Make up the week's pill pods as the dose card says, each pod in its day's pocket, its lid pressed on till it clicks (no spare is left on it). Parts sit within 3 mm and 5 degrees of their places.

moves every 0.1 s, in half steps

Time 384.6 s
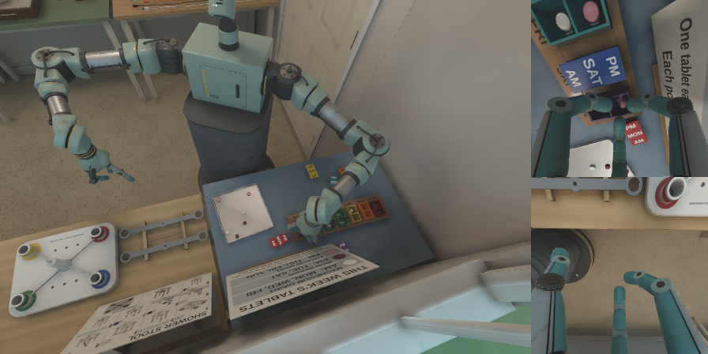C562 R368714362500600500402500522062t500415646i513508647m486508647e339646426 L554729314500600500549500413023t500520632i517490633m483490632e600658367

L501460503
L501472503
L502482501
hold
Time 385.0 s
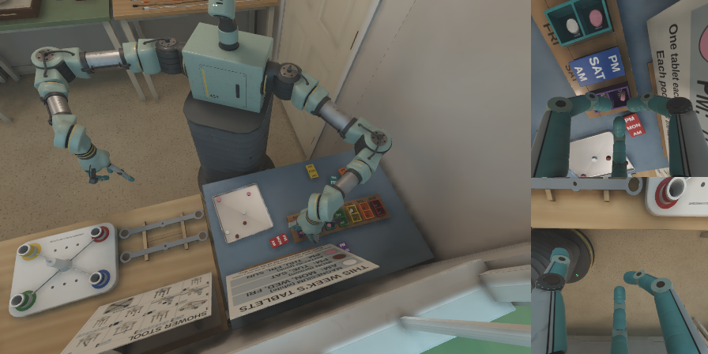C562 R368714362500600500402500522062t500415646i513508647m486508647e339646426 L555724314500600500549500413024t500520633i517490633m483490633e601656367

hold
hold
L492498503
L481498506
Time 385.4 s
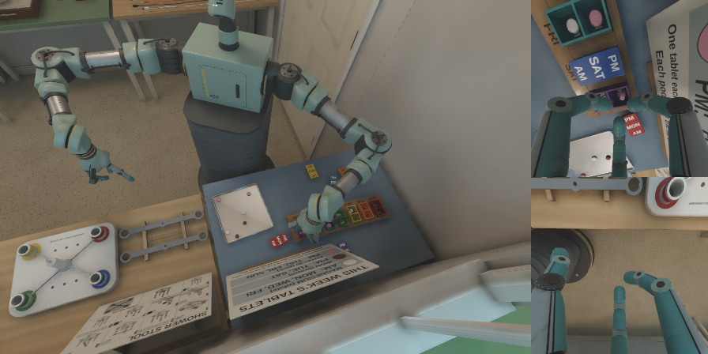C562 R368714362500600500402500522062t500415646i513508647m486508647e339646426 L554724314500600500549500413024t500520633i517490633m483490633e601656367

L453498510
L419500516
L380500523e439506442
L350502528
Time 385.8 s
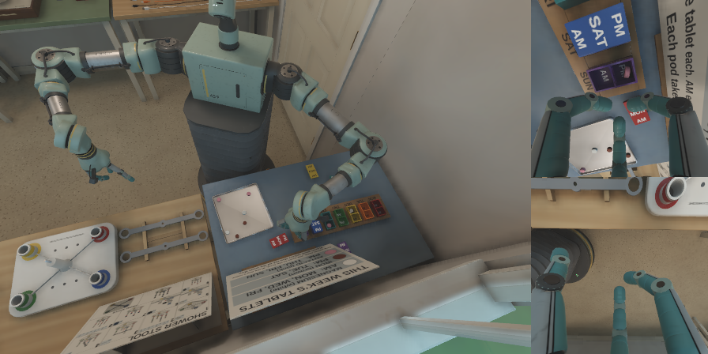C562 R368714362500600500402500522062t500415646i513508647m486508647e339646426 L544724316500600500549500413024t500520633i517490633m483490633e596657362

L332502532
L324504534
L327510533
L339520530
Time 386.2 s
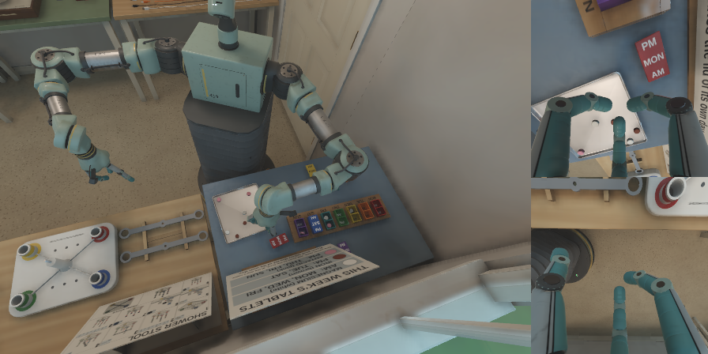C562 R368714362500600500402500522062t500415646i513508647m486508647e339645426 L513725320501600500549500413024t500520633i517490633m483490633e580659350

L370534525
L405542519
L446540514
L474528507
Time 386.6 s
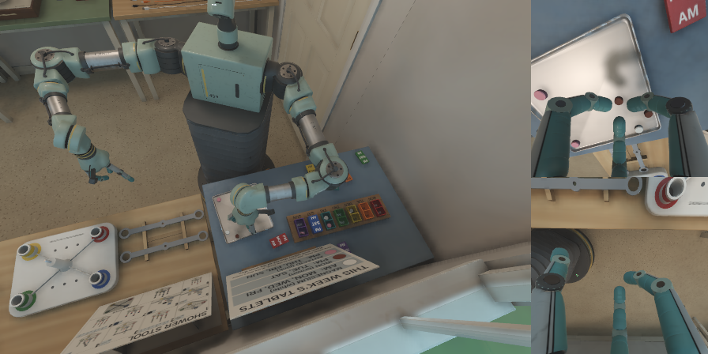C562 R367715362500600500402500522062t500415646i513508647m486508647e339645426 L498732323501600500549500413024t500520633i517490633m483490633e565665344

L492516503
hold
hold
hold
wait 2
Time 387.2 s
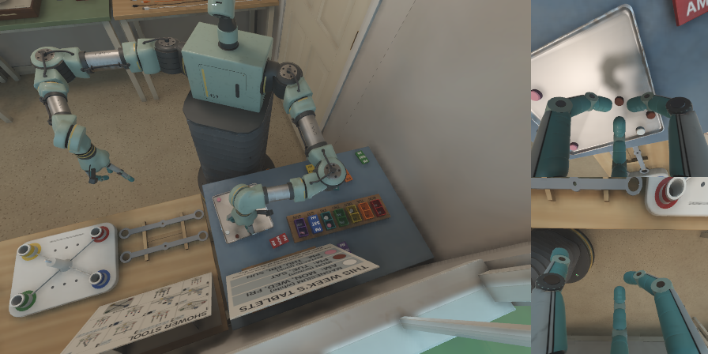C562 R367714362500600500402500522062t500415646i513508647m486508647e339645426 L497733323500600500549500413024t500520633i517490633m483490633e564666343

hold
hold
L504496501
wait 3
L502506501
L504514501
L503522503
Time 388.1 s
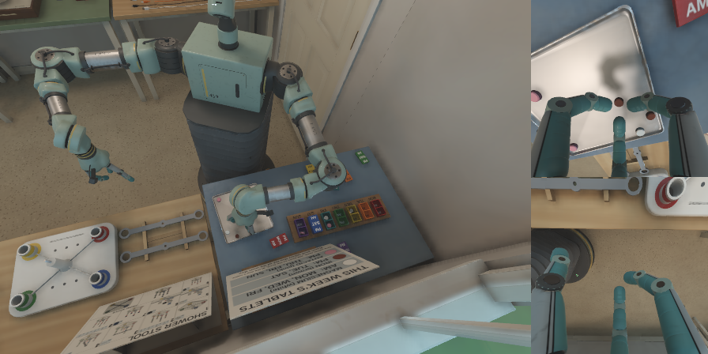C562 R368714362500600500402500522062t500415646i513508647m486508647e339645426 L498734323500600500549500413024t500520633i517490633m483490633e565667344

L503524503
L501522503
L502518501
hold
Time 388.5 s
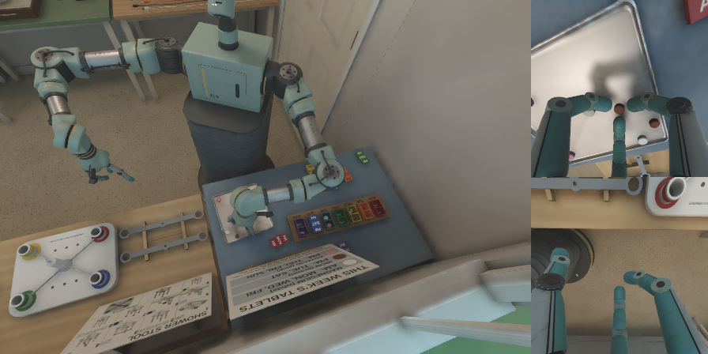C562 R368714362500600500402500522062t500415646i513508647m486508647e339645426 L498738323500600500549500413024t500520633i517490633m483490633e564669344

hold
L501502503
Lt500501500
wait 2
Lt500495500i496502500m504502500
hold
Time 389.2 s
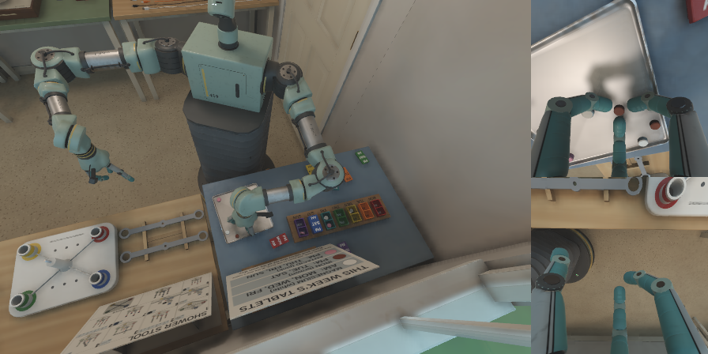C562 R368714362500600500402500522062t500415646i513508647m486508647e339645426 L498738323500600500549500413023t500520632i517491632m483490632e564669344

Li496502500m504502500
Lt500496500i496502500m504502500
Li496502501m504502501
Lt500497501m504502501
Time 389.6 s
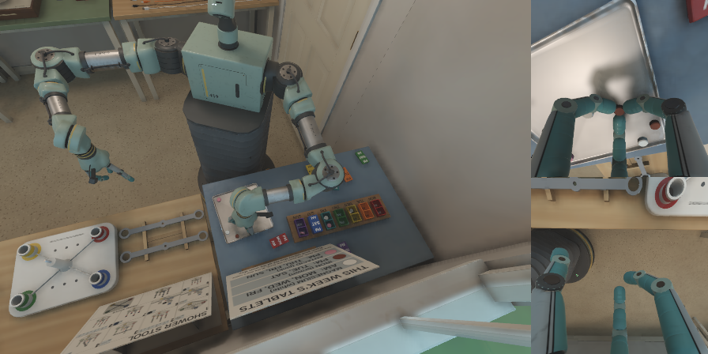C562 R367714362500600500402500522062t500415646i513508647m486508647e339645426 L498738323500600500549500413012t500514632i512493632m488493632e564669344

Lt500500499i498501498m502501498
Lt500496497i494503495m506504495
Lt500493494i490506491m510506491
hold
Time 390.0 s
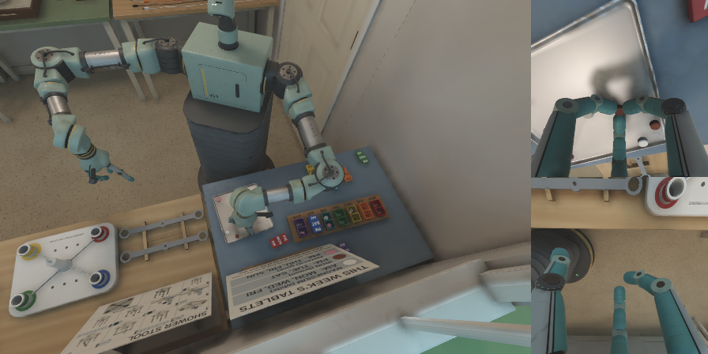C562 R367714362500600500402500522062t500415646i513508647m486508647e339645426 L498739323500600500549500413010t500513631i511494631m489494631e564670344

hold
hold
L501490503
L504478501
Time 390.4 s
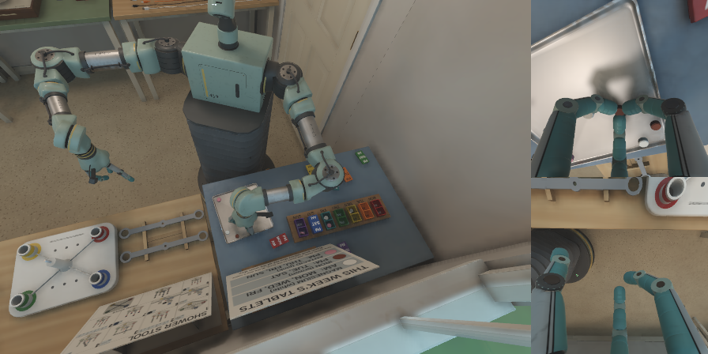C562 R368714362500600500402500522062t500415646i513508647m486508647e339645426 L498738323500600500549500413009t500513631i511494631m489494631e564670344

L512454502
L527434502
L558430505
L593440508
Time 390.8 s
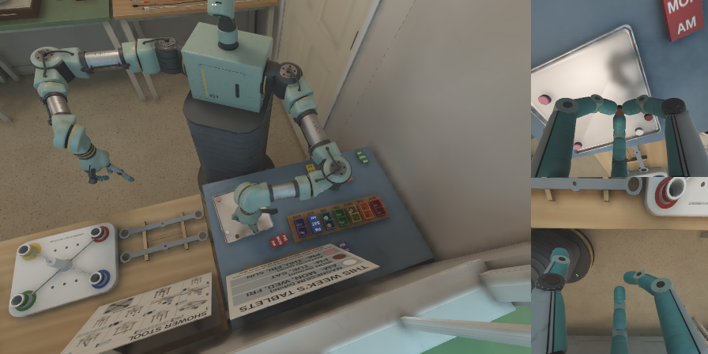C562 R367714362500600500402500522062t500415646i513508647m486508647e339645426 L501731323500600500549500413009t500513631i511494631m489494631e568664345

L629460509
L656478512
L670490514
L675496513
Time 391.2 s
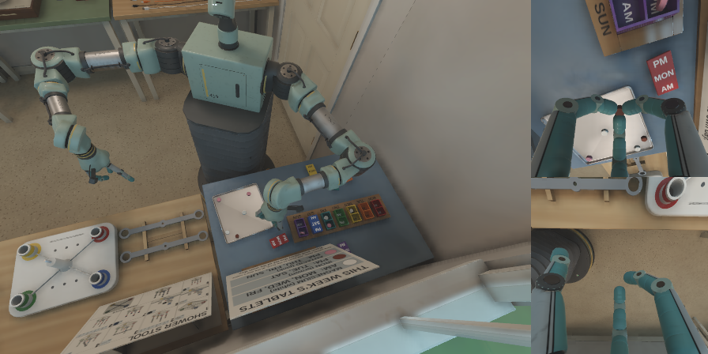C562 R368714362500600500402500522062t500415646i513508647m486508647e339645426 L523726325500600500549500413009t500513631i511494631m489494631e587660355

L677498514
L677498514
L677498514
L677498514
